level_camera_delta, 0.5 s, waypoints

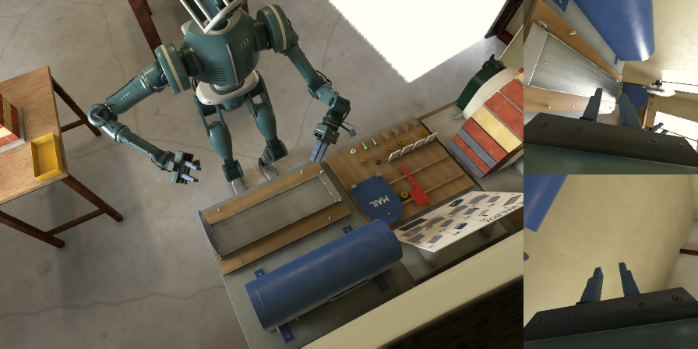R -307 938 526, 70 -44 -55, 30 -52 80, 30. L 110 1040 628, -43 53 -73, -50 -81 -30, 30. Base. Camera 2023, -8 87 48, 100 9 0

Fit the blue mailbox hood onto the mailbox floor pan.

R517453471443507539500 L500500500 B500500500
